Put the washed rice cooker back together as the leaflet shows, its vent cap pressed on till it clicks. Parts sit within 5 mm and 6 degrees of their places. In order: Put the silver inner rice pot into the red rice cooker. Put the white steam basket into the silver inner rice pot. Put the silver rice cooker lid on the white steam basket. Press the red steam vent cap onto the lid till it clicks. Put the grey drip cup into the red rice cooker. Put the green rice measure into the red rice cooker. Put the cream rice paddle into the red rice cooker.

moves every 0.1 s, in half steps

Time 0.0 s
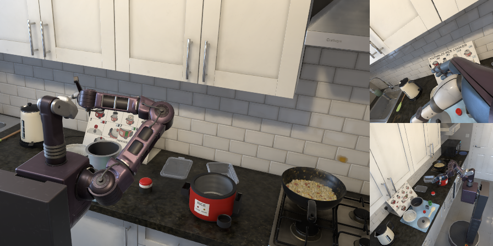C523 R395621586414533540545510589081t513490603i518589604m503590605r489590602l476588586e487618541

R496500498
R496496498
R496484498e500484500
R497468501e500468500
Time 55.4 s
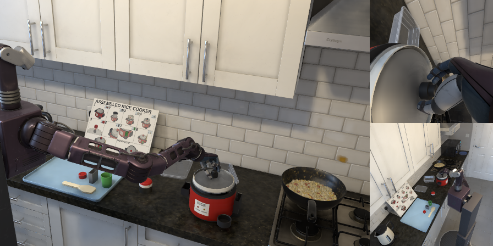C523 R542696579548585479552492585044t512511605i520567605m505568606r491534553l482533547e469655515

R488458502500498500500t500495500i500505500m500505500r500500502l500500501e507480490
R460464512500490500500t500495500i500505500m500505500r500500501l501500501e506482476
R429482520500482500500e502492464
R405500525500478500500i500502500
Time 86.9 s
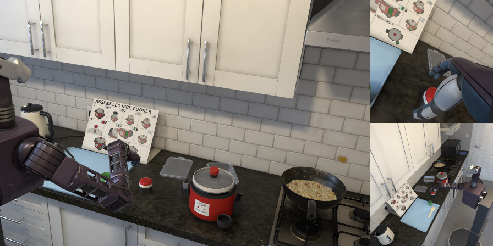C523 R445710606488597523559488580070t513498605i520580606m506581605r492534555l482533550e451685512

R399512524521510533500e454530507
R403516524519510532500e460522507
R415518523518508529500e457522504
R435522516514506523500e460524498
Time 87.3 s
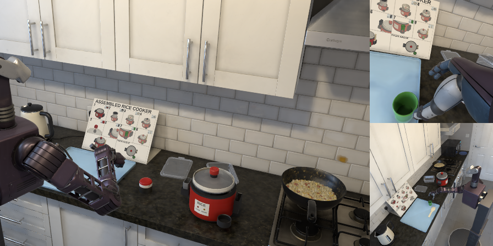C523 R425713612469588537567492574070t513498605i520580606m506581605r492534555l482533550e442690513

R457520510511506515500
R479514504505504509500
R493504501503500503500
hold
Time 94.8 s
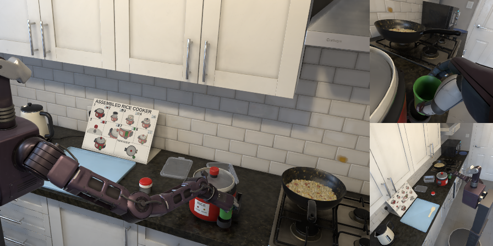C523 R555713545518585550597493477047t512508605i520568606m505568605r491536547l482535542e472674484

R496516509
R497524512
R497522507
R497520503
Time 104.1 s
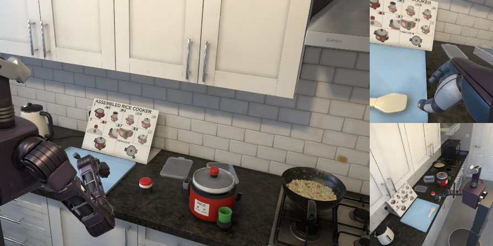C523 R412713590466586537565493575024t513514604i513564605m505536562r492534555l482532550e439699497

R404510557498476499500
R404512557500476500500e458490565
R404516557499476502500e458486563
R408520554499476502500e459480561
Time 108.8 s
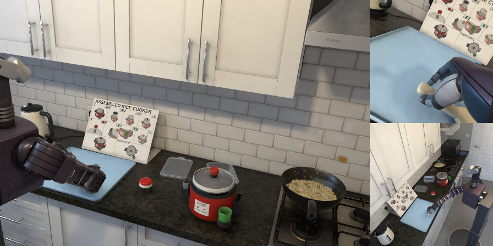C523 R374729612472595515533495594011t513522605i513555606m506537556r492534550l482534545e424682533

R509432493489498469500e509452536
R509434495490494467500
R508438497492492466500t501507498i501493498
R506442496494490467500i501492498m500500499l500501499
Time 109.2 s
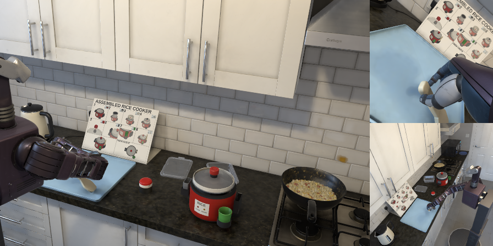C523 R377716611495599509527493596010t513523605i513555606m506536557r492534550l482533546e425672540

R504446495494486469500e500448530
R503452497495482472500i501494498e503444529
R503456497496480472500i501493498e504444526
R502462496497480475500t500506499e503446523
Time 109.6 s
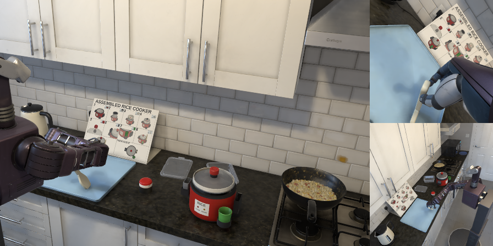C523 R378707611514599507513492599010t514523605i513554605m506536556r492534550l482534545e426662545

R500464496497478475500i500495499e503450519
R499466497497476475500l501499501e500456515
R501468498499476476500m500500501e501456513
R500470496499476478500i501494499e502458512
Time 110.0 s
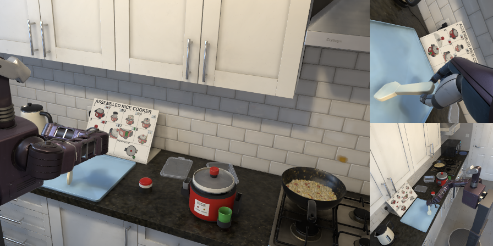C523 R379700610530595510494492600010t514523605i513555606m506536557r492534550l482533546e426652549

R500470496499478478500e501464509
R499474497497482481500e500472506
R499480497497486486500e500478504
hold
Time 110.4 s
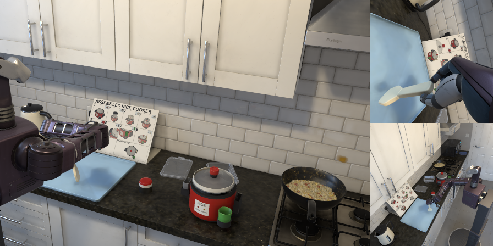C523 R380695610540591512481495598009t514524605i513554606m506536557r492534550l482533546e426645550

R499496497501498498500
hold
hold
B501499500
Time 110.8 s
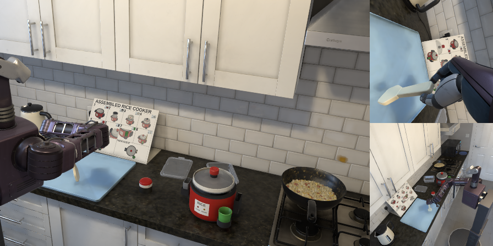C523 R380695610541591513481495598008t514524605i513553606m506536557r492534550l482533546e426645550

R498500499 B507494500
B517484501
B528473502
B535466502
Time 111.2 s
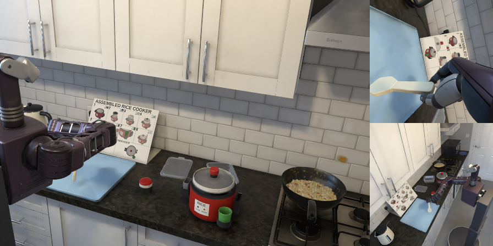C523 R390695612541590513481494598007t514525604i513552605m506536557r492534550l482533546e435645552

B536465502
B532469501
B524477501
B513488501
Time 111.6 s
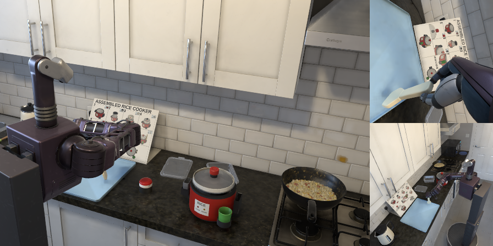C523 R409695616540591513481494598007t514525604i513552605m506536557r492534550l482533546e454645557

hold
hold
hold
hold
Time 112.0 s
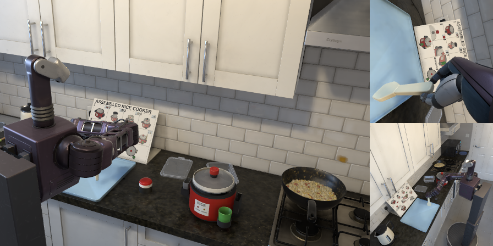C523 R407695616541590513480494598006t514525604i513552605m506536557r492534550l482533546e454645557

hold
hold
hold
Rt501504499i500496499r500500501
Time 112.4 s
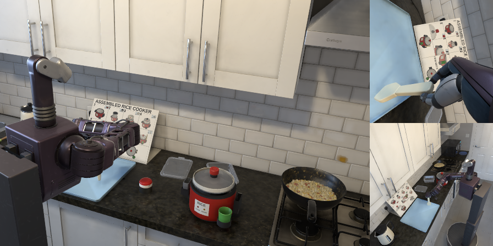C523 R408695616540591513481495598006t514525604i513552605m506536557r492534550l482533546e455645557

hold
hold
R503474497500502500500t500506499i501494498e502464505
R510448496500504500500t500508498i501491497m500501499r499501499l500501499e511434505
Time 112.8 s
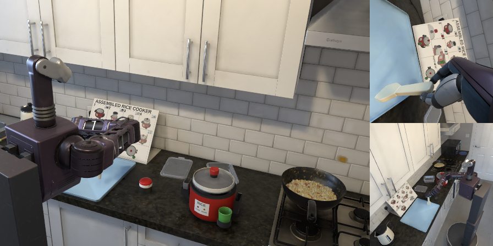C523 R408691616540591513481494598006t514525605i513552605m506536557r492534551l482533546e455642557

R524426490500506500500t500510497i501490497m500500498r500500498e524418499
R543416486499508502500m500500497l500500498
R564414482499508502500i502490497r500501498l500500498e554414479
R579422477499508502500t500513496i502487495m500501498r500501498e566416467
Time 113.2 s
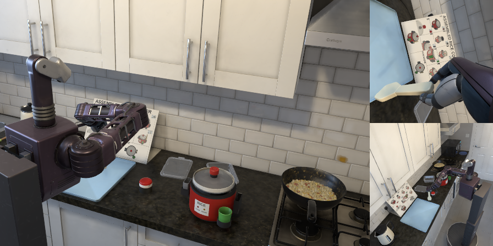C523 R418675613540591511486494599008t514524605i513553606m506537554r492535549l482534544e463625555

R590432473500508500500t501516495i503485494l500501499e570424458
R594438472500508500500t501518494i503482493e566414447
R597446471500508500500t501520493i503480492r499501499e556406439
R598452470499508502500t502522492i504478491m500500499e548406431
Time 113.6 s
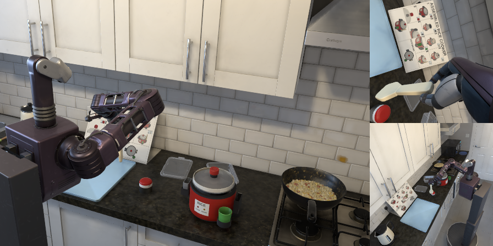C523 R439663608540591509492493599010t514524605i512554605m506538553r491536547l482535543e476607545

R600456468497508501500e548426427
R600460468497508501500e554456427
R599464470499508502500t501520493i504481493e560482430
R601466471500508500500t500518494i503483494e558492429
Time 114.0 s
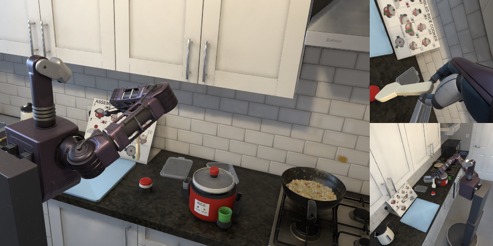C523 R460655601539592507497494600010t514523605i515554606m506538552r491536547l482535543e488597530

R604470470500508500500t500511497i501489497l500500499e554496427
R602470469500508500500t501513497i500487496e550504428
R604470470500508500500t501512497i501488497e549514430
R602474469498506499500t501514496i501486496
